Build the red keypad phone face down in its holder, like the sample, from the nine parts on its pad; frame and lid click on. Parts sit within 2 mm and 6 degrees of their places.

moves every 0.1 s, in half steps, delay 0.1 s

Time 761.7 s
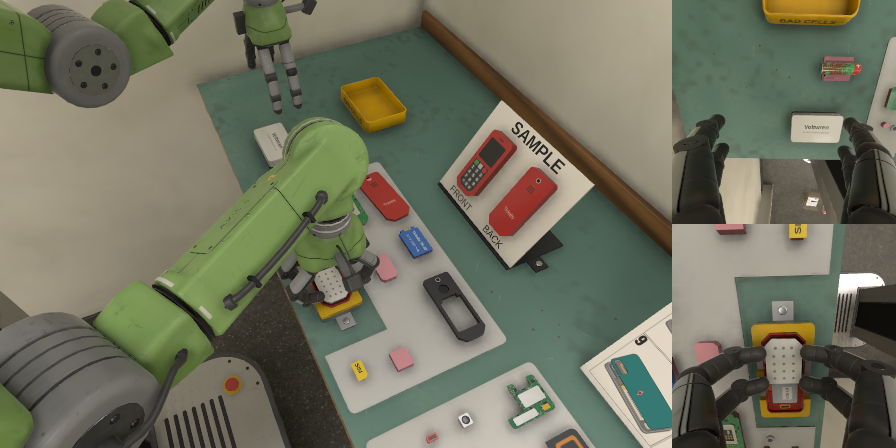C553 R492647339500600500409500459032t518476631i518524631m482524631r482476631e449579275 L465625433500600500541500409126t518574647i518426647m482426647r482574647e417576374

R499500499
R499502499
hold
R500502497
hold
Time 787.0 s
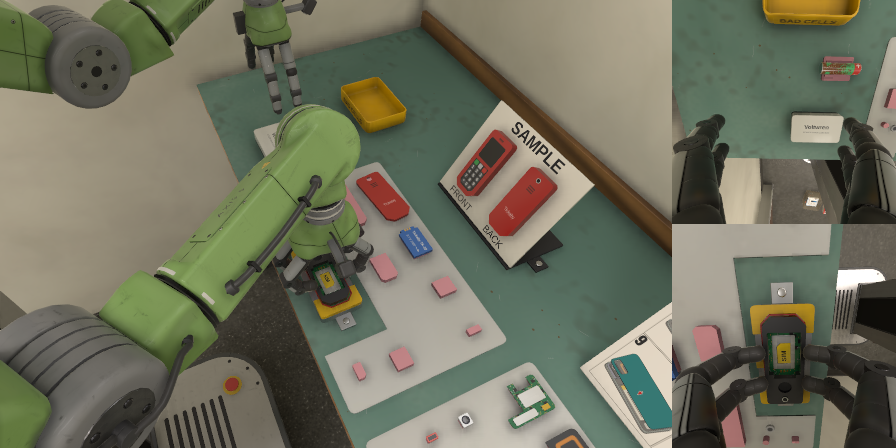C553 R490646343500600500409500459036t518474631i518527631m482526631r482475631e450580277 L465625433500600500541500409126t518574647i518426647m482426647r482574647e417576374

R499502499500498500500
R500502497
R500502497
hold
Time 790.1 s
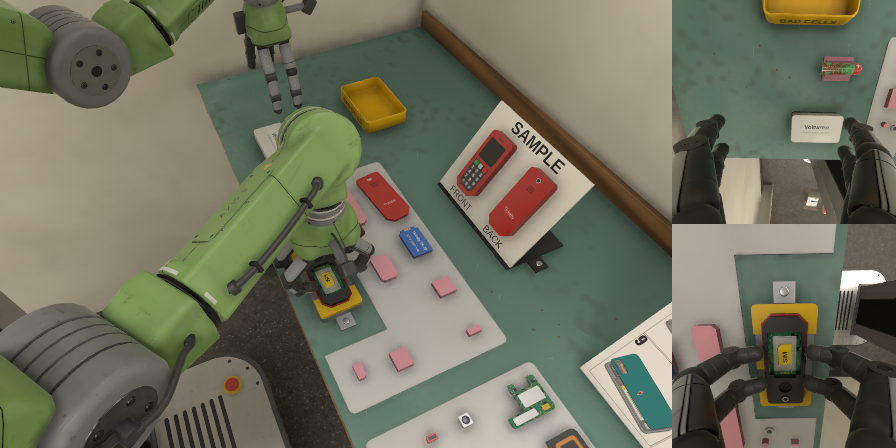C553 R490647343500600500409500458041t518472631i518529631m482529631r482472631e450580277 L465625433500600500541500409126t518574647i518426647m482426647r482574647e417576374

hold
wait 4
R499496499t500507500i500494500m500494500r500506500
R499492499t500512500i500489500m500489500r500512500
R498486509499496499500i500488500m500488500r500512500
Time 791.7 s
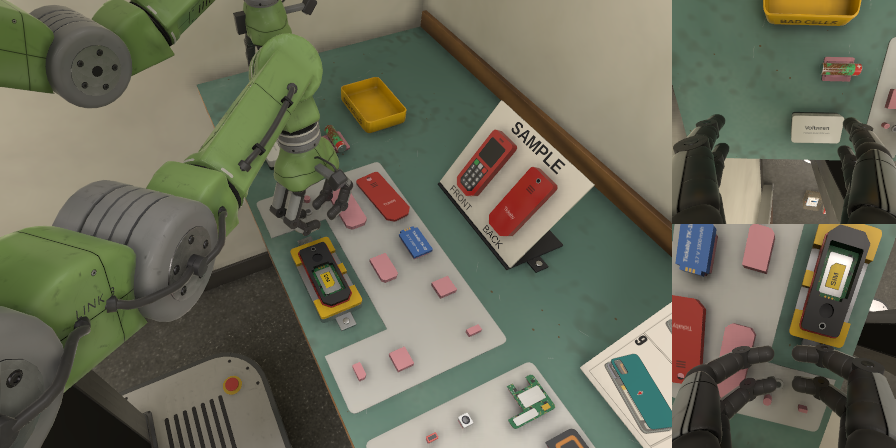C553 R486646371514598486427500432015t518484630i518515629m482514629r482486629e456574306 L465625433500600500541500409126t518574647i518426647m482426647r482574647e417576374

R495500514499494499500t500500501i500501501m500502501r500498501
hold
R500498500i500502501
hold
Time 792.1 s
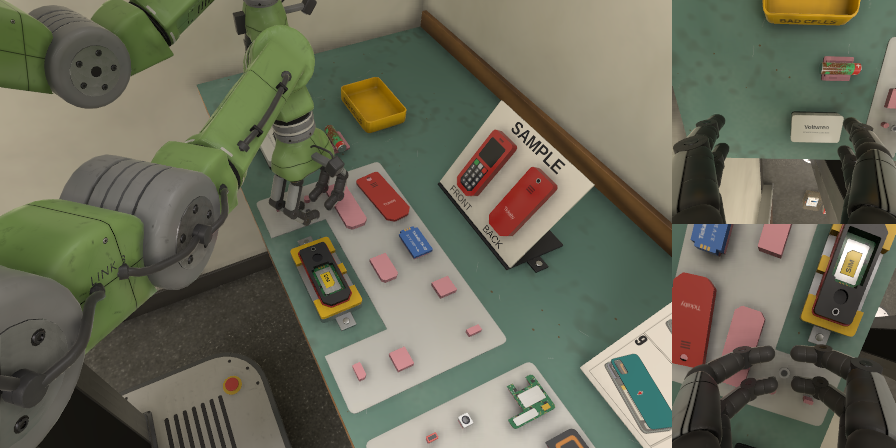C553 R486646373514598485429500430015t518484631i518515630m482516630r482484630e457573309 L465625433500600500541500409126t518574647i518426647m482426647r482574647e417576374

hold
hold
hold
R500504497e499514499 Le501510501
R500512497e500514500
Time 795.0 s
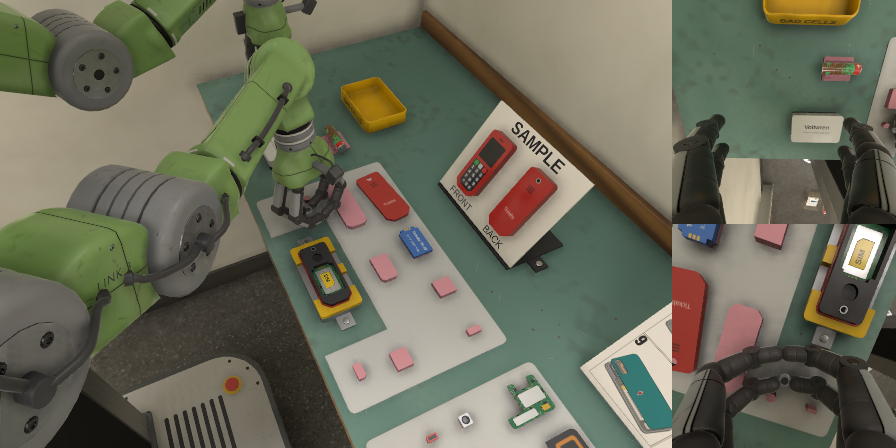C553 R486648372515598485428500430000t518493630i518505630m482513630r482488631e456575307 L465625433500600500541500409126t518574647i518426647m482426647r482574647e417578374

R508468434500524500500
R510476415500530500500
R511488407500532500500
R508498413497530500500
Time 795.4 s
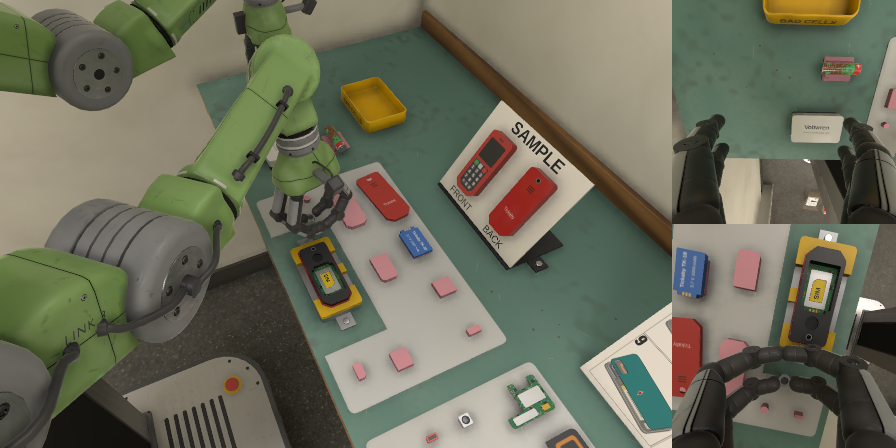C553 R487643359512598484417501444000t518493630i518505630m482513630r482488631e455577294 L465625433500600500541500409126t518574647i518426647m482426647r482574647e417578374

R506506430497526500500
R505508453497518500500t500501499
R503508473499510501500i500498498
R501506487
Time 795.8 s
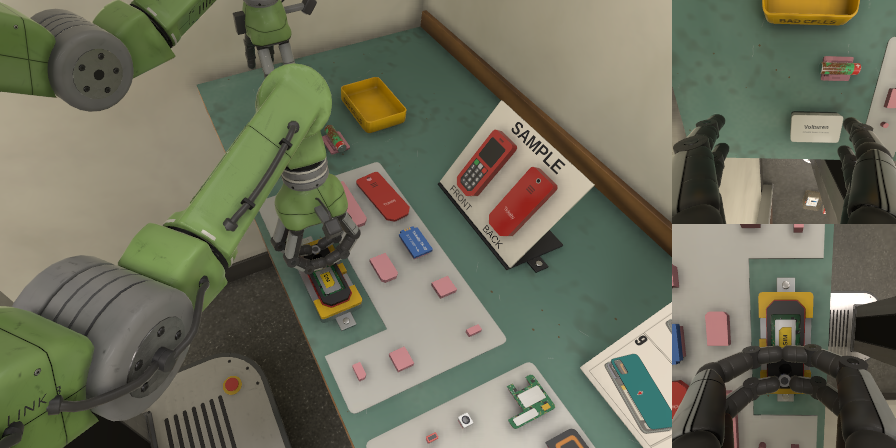C553 R489644346509598482409500458000t518492630i518505630m482513630r482488631e453579286 L465625433500600500541500409126t518574647i518426647m482426647r482574647e417578375

hold
Ri500498499
hold
hold
hold
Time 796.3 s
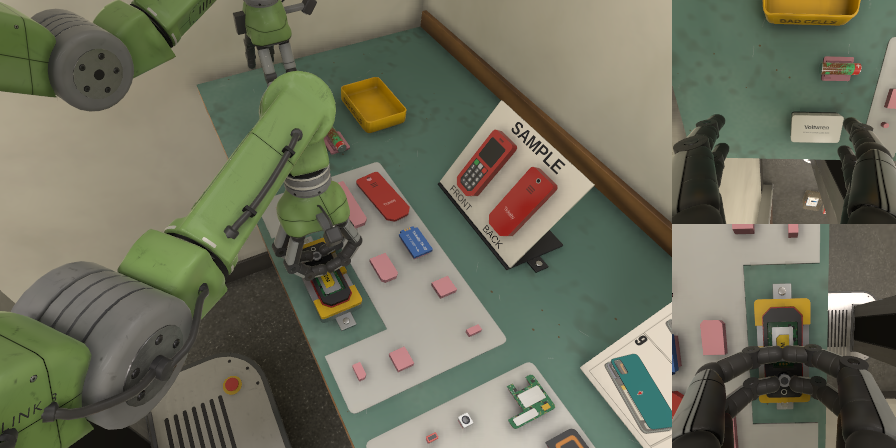C553 R489644345508598481409500459000t518492630i518505630m482513630r482488631e453579286 L465625433500600500541500409126t518574647i518426647m482426647r482574647e417578374

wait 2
R500502497
hold
R501502499
hold
R500502497
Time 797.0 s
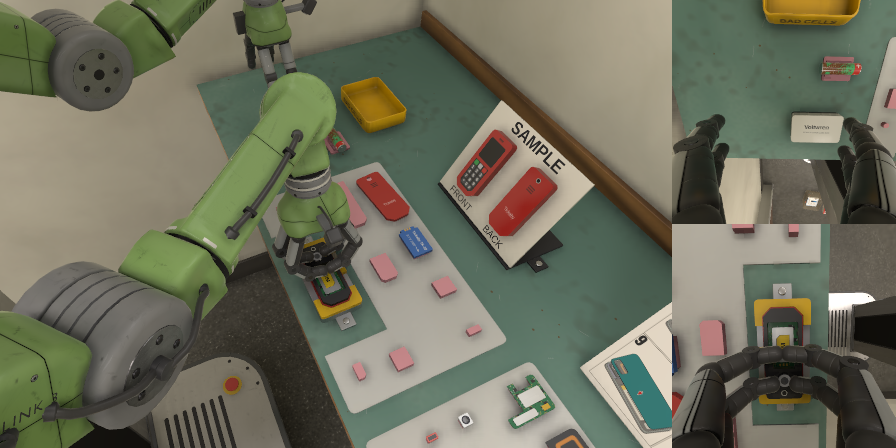C553 R489645345508598481409500459000t518492630i518505630m482513630r482488631e453579286 L465625433500600500541500409126t518574647i518426647m482426647r482574647e417578374

hold
hold
hold
hold
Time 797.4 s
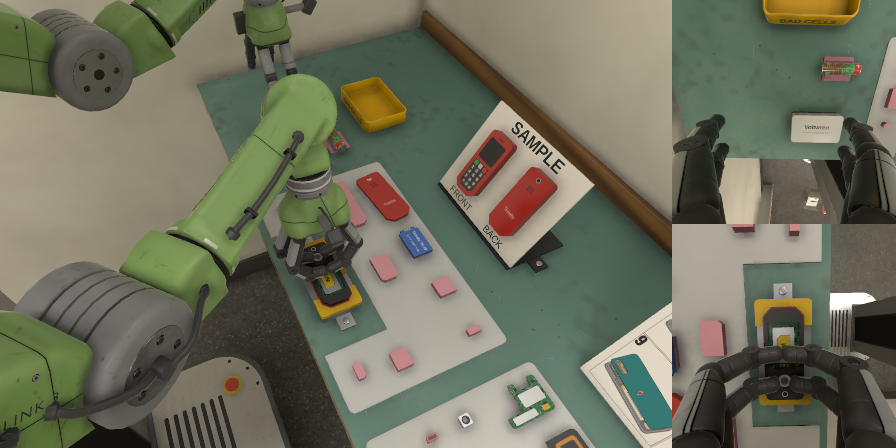C553 R489645345508598481409500459000t518492630i518505630m482513630r482488631e453579286 L465625433500600500541500409126t518574647i518426647m482426647r482574647e417578374

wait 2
Rt500501500i500499500m500496499r500504499
Rt500497500i500504500m500499499r500501499
Rt500492501i500509501m500502500r500497500
Rt500492501i500510501m500503500r500496500
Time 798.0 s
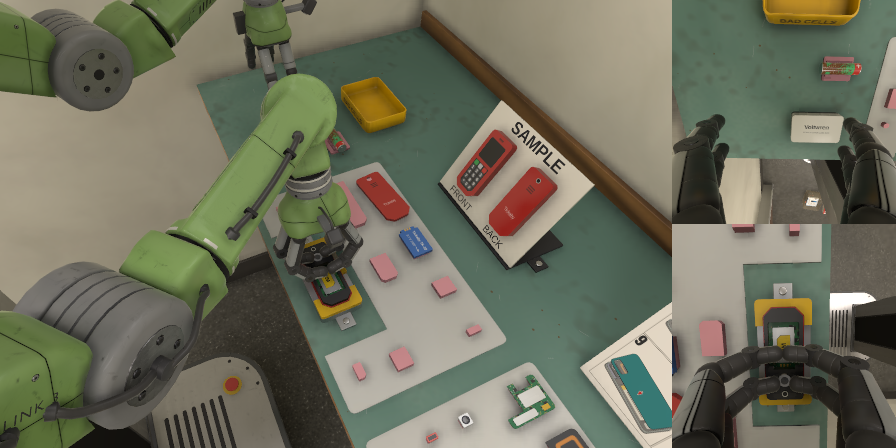C553 R489645345508598481409500459003t518489630i518509630m482513630r482487631e453579286 L465625433500600500541500409126t518574647i518426647m482426647r482574647e417578374

Rr500496500
Rt500498500i500504500
Rm500501500r500499500
hold
hold
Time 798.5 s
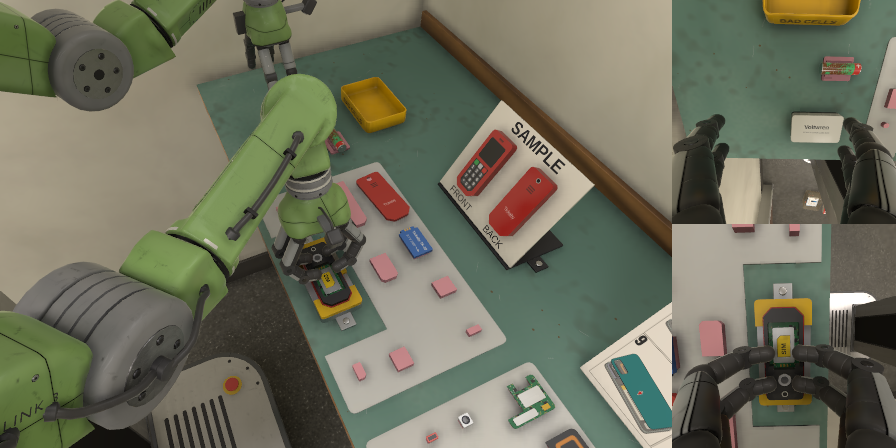C553 R489645345508598481409500459016t518484631i518516631m482516631r482484631e453579286 L465625433500600500541500409126t518574647i518426647m482426647r482574647e417578374

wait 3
R499496499t500495500i500505500m500505500r500495500
R500492500t500492500i500508500m500508500r500492500
R509488502
R522486506504500501500
R547488513509500502500
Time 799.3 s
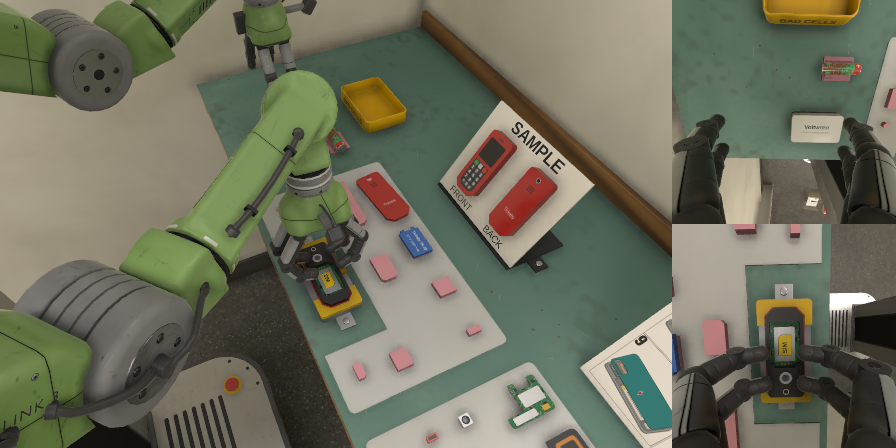C553 R491644346508598482409500459031t518476631i518523631m482523631r482477631e454578287 L465625433500600500541500409126t518574647i518426647m482426647r482574647e417578374

R571492523512500505500
R586496530513500506500
R592502529514500505500
R592506529514502505500
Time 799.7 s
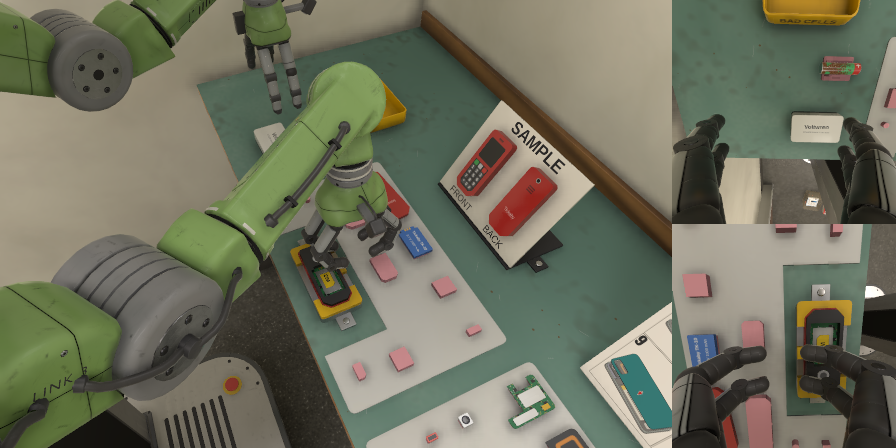C553 R506643351504599489409499459032t518476631i518524631m482524631r482476631e463577294 L465625433500600500541500409126t518574647i518426647m482426647r482574647e417578374

R585508528513500504500
R571506523511500502500
R553506516510500501500
R530504508507500501500
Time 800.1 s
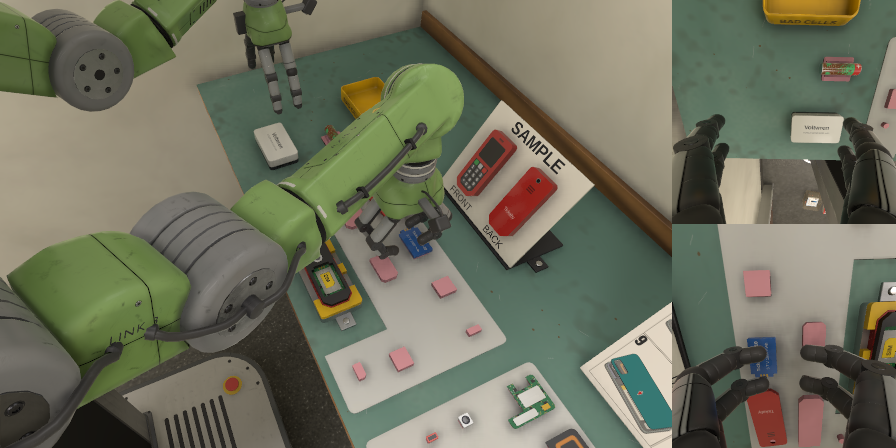C553 R522645357500600497409499459032t518476631i518524631m482524631r482476631e473575301 L466625433500600500541500409126t518574647i518426647m482426647r482574647e417578374

R513502504
hold
R501498499
hold
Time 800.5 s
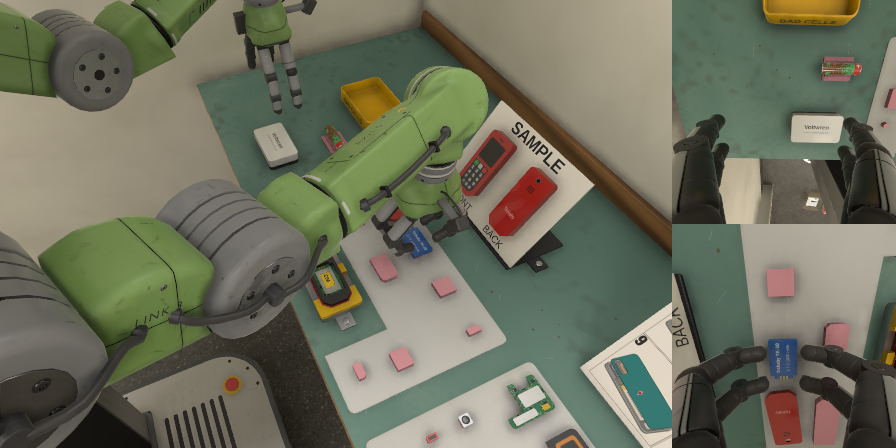C553 R526645358500600499409500459032t518476631i518524631m482524631r482476631e474575301 L465625433500600500541500409126t518574647i518426647m482426647r482574647e417578374

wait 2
R499504499
R499508499
R499514499503500500500
R500516497
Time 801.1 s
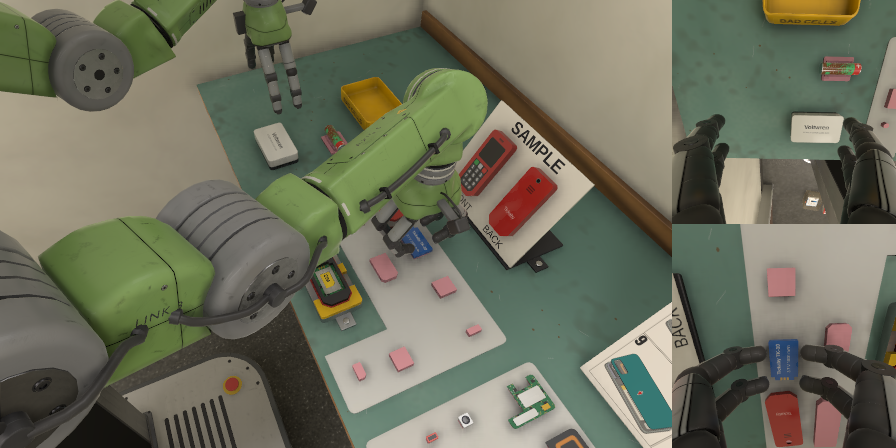C553 R526647359500600500409500459032t518476631i518524631m482524631r482476631e474575301 L465625433500600500541500409126t518574647i518426647m482426647r482574647e417578374

R498512496
R500506497
hold
R499500499
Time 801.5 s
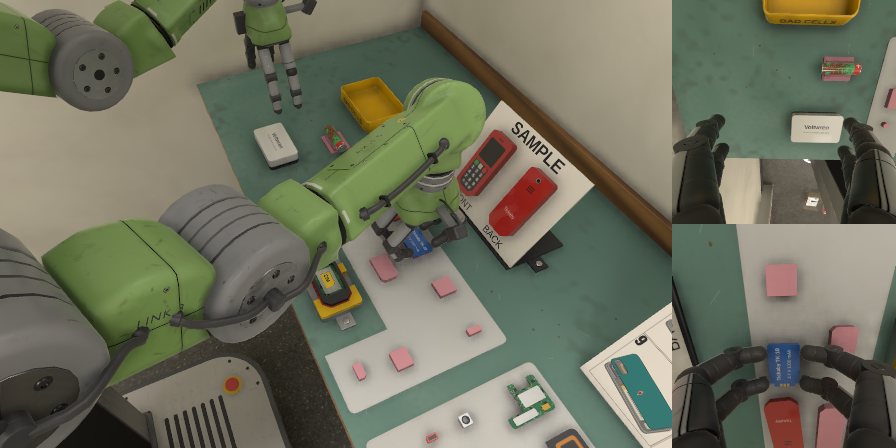C553 R526649358500600501409500459032t518476631i518524631m482524631r482476631e474576301 L465625433500600500541500409126t518574647i518426647m482426647r482574647e417578374

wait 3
Rt500506500i500495500m500495500r500505500
hold
Ri500495500m500495500r500505500
Rt500499499i500499499m500499499r500501499
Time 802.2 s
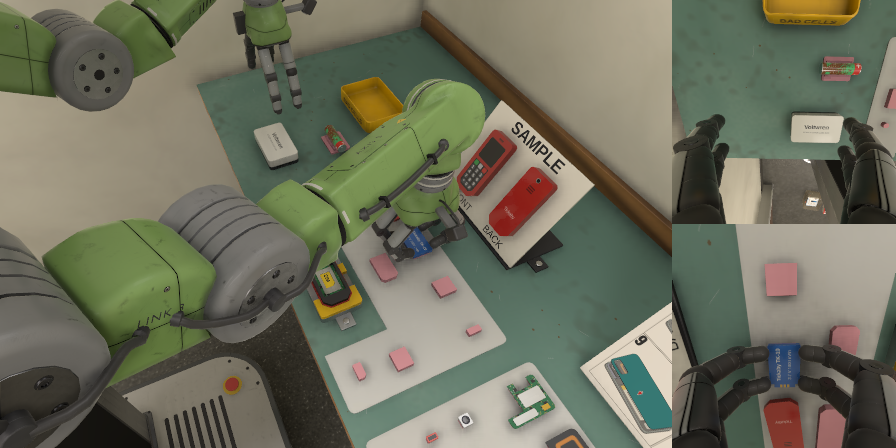C553 R526649359500600501409500459028t518479632i518522631m482522631r482479631e474576301 L465625433500600500541500409126t518574647i518426647m482426647r482574647e417578374

Rt500502497i500494497m500494497r500505497
Rt500505496i500491495m500490495r500509495
Rt500507497i500489495m500488495r500512495
hold
R494494495
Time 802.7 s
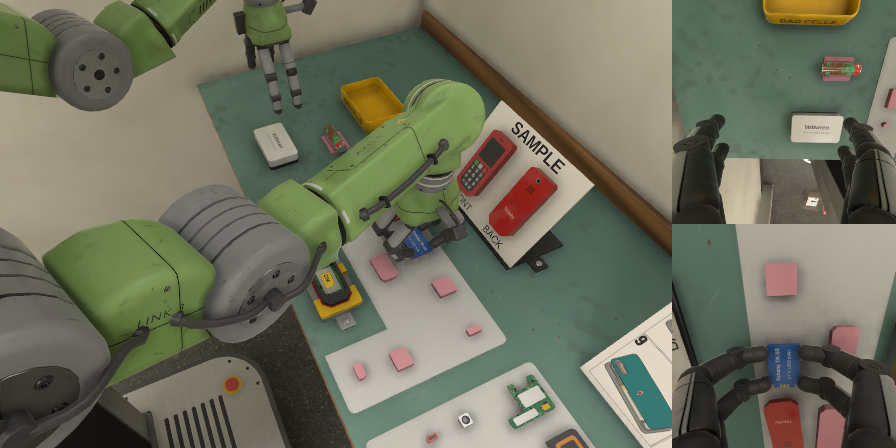C553 R526649359500600501409500459028t518478631i518522631m482522631r482478631e474576301 L465625433500600500541500409126t518574647i518426647m482426647r482574647e417578374

R485490489
R466482480r500512494
R443472468
R424472459
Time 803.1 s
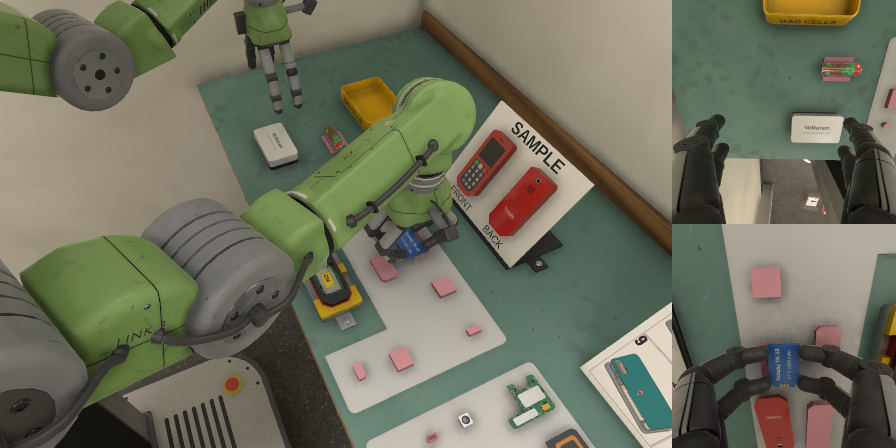C553 R519645355500600501409501459028t518478631i518522631m482522631r482478631e468578296 L466625433500600500541500409126t518574647i518426647m482426647r482574647e417578374

R414482452
R411496449e440506441 Le501502501
R413504451
R424508459
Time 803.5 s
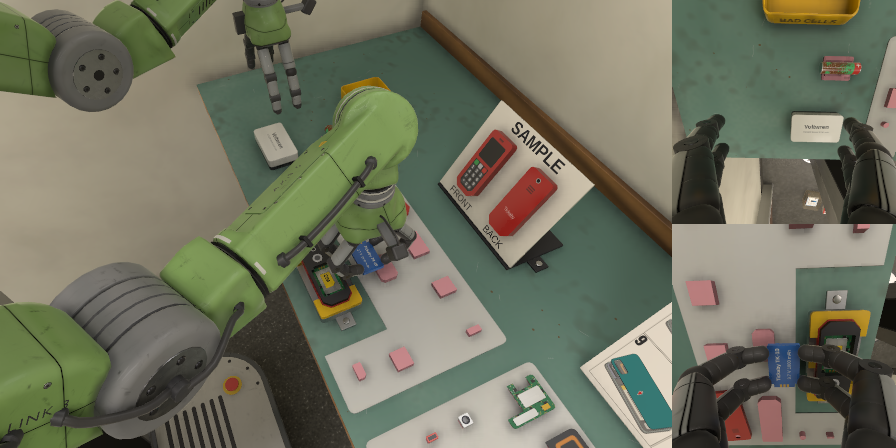C553 R501643345501600501409501459028t518478631i518522631m482522631r482478631e455580282 L465625433500600500541500409126t518574647i518426647m482426647r482574647e417578375

R439508466
R459504477499498501500
R477502487
hold
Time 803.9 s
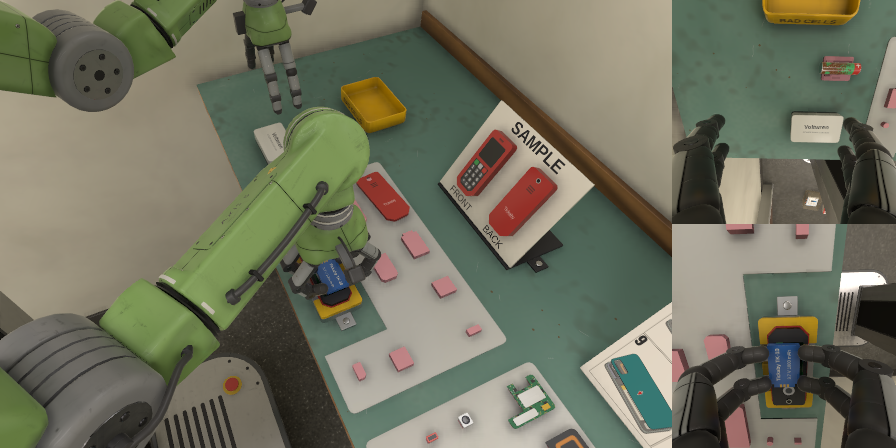C553 R492645340501600501409501458028t518478631i518522631m482522631r482478631e449581275 L465625433500600500541500409126t518574647i518426647m482426647r482574647e418578375

R497500497
hold
R497500497
hold
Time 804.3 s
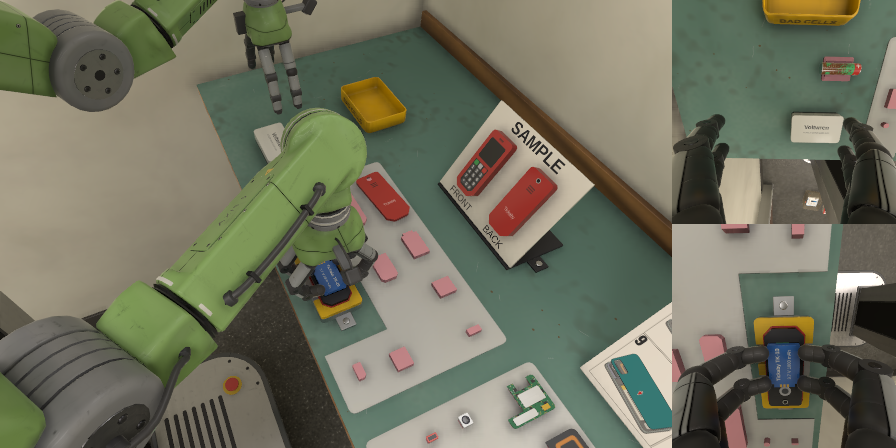C553 R492645340500600500409500458028t518478631i518522631m482522631r482478631e449581275 L465625433500600500541500409126t518574647i518426647m482426647r482574647e418578375

hold
hold
R500500500
R500502500
R499502499
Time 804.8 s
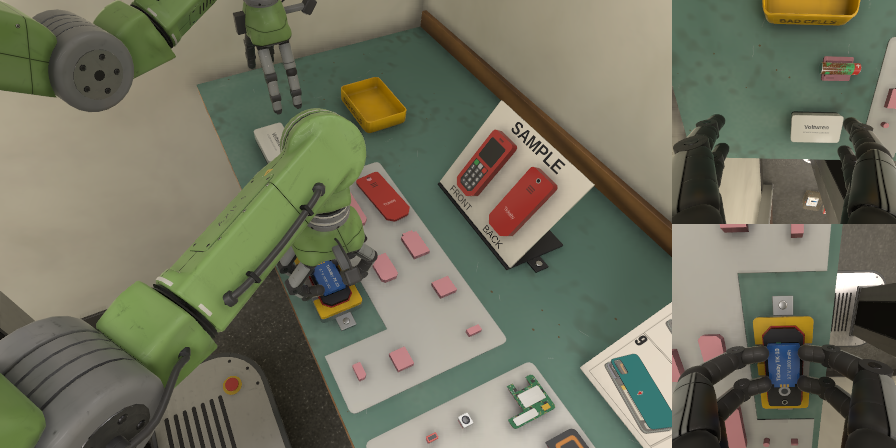C553 R492645340500600500409500458028t518478631i518522631m482522631r482478631e449581275 L465625433500600500541500409126t518574647i518426647m482426647r482574647e417578375

R499502499
R499504499
R499504499
hold
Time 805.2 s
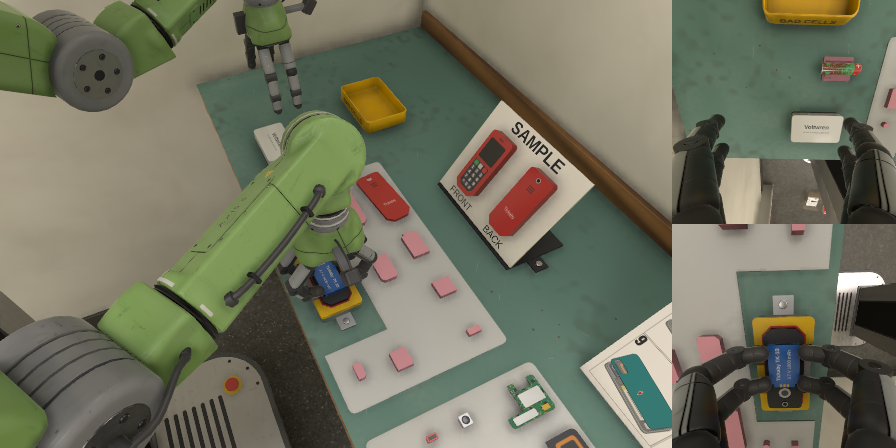C553 R491646340500600500409500458028t518478631i518522631m482522631r482478631e449581275 L465625433500600500541500409126t518574647i518426647m482426647r482574647e417578375

R499502499
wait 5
Rt500503499i500494498m500494498r500507497
Rt500501500i500499500m500499500r500501500
Rt500499500i500501500m500501500r500499500
Rt500498500i500502500m500502500r500498500
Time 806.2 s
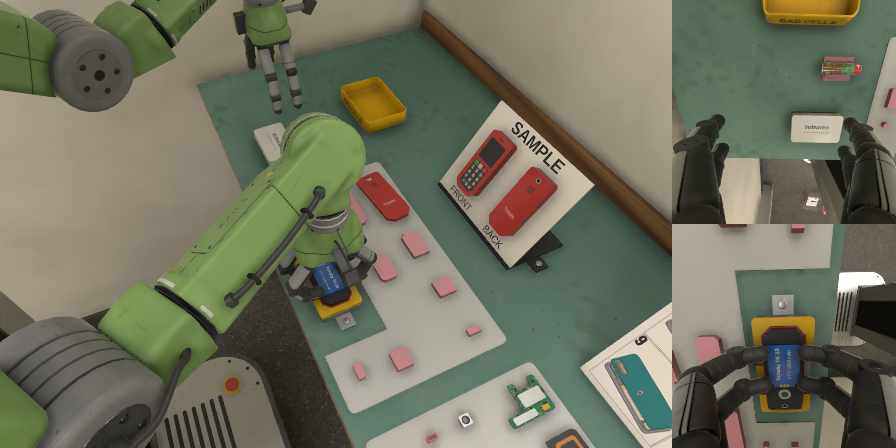C553 R491646340500600500409500458028t518478631i518522631m482522631r482478631e449581275 L465625433500600500541500409126t518574647i518426647m482426647r482574647e417578375

Rt500497500i500503500m500503500r500497500
hold
Rm500503500r500497500
Ri500502500
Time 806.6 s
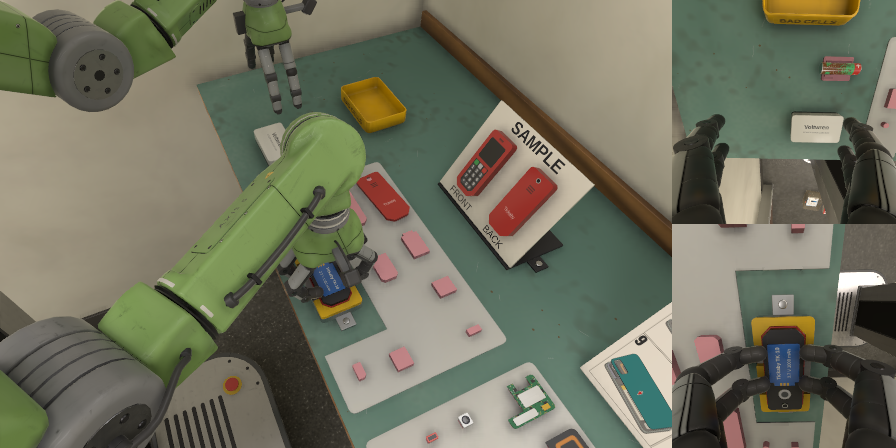C553 R491646340500600500409500458033t518475631i518524631m482525631r482475631e449581275 L465625433500600500541500409126t518574647i518426647m482426647r482574647e417578375

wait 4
R500496497t500495500i500507500m500506500r500493500
R500492500i500508500m500507500
R505488507i500505500m500505500r500495500
R509486519i500501500m500501500r500499500
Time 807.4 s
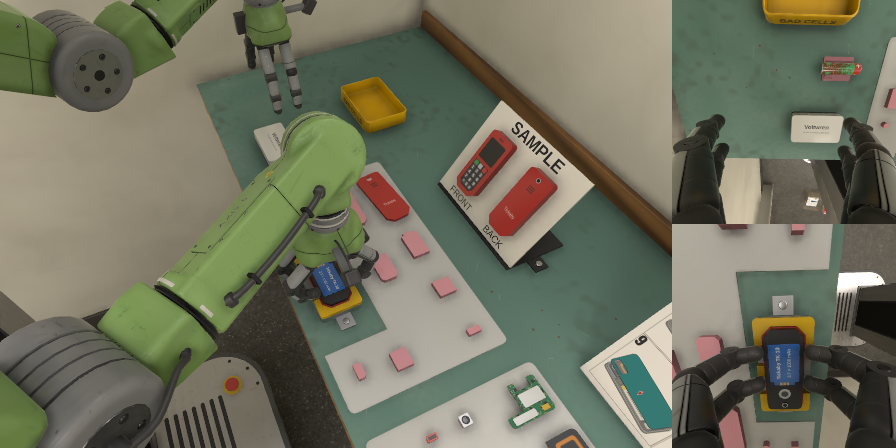C553 R492645341500600500409500458045t518470631i518532631m482531631r482469631e450581276 L465625433500600500541500409126t518574647i518426647m482426647r482574647e418578375

R522486544500496500500i500499500r500501500
R535490566500494500500
R542496581500494500500i500499500
R546498587500494500500
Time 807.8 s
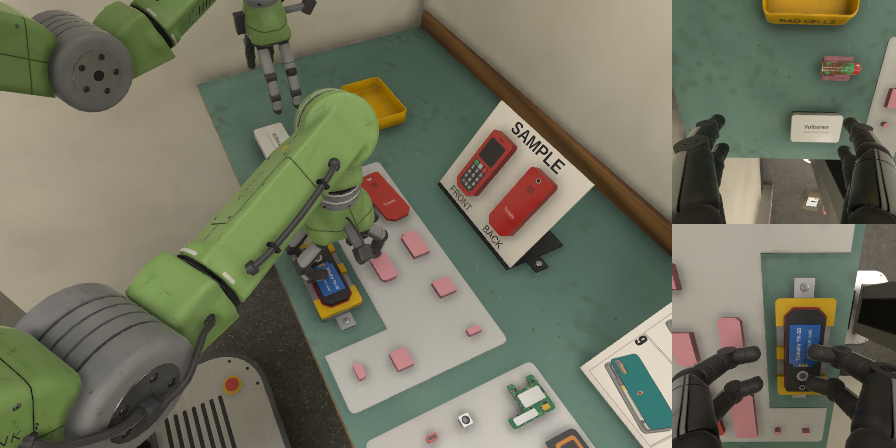C553 R498644353500600500410499455045t518470631i518531631m482530631r482470631e458579288 L465625433500600500541500409126t518574647i518426647m482426647r482574647e418578375

R547498588501494499500
R546500587501494499500
R543506584501494499500
R541508580504496498500
